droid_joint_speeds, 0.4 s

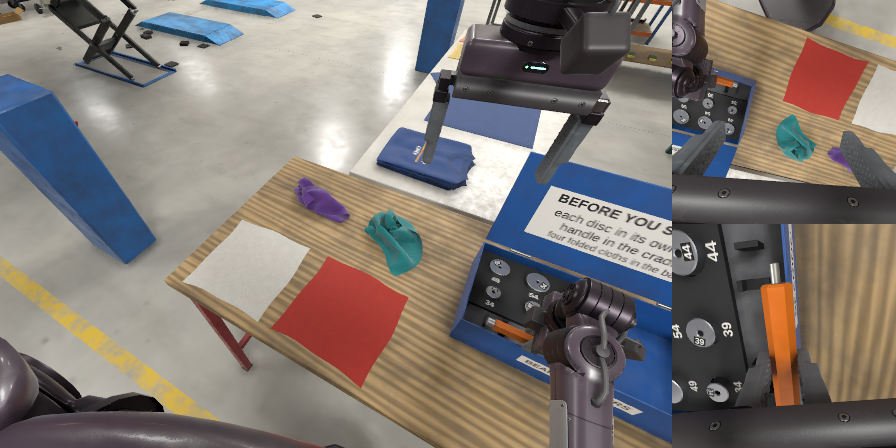R joints 0 3 4 108 14 -99 -95, 470 -286 134, 15 -2 -99, -97 20 -15, 24. L joints 165 -9 -140 87 -13 75 -152, 442 -54 550, 0 0 -100, 0 100 0, 110. Torso joints 910. Base. Head 17 49. Camera 130 21 758, 63 20 -75, 30 -96 0

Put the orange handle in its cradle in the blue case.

[0.41, 0.02, 0.13, -0.60, -0.08, -0.11, -0.08, 0.85, 0.01, 0.01, 0.00, 0.01, 0.00, 0.00, 0.00, 0.00, 0.000, 0.000, 0.000, 0.000, 0.00, 0.00]
